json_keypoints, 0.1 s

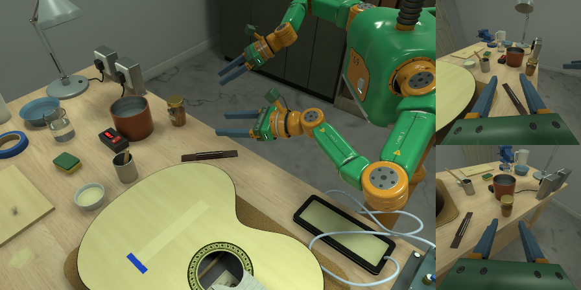R 471 -190 160, 84 5 -54, 6 -100 -1, 46. L 471 63 175, 86 -43 -29, -40 -90 15, 50. Camera 469 706 700, 3 -73 -68, -100 2 -6
{"right": {"points": [370.0, -196.4, 224.8, 469.2, -157.2, 160.8, 472.9, -223.1, 160.1]}, "left": {"points": [368.3, 114.3, 209.6, 457.0, 31.3, 180.2, 485.1, 94.5, 169.7]}}

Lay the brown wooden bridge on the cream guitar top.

{"right": {"points": [370.0, -196.7, 224.9, 469.2, -157.3, 160.8, 473.0, -223.3, 160.2]}, "left": {"points": [385.0, 93.3, 194.0, 476.2, 21.3, 148.0, 497.6, 87.4, 140.2]}}
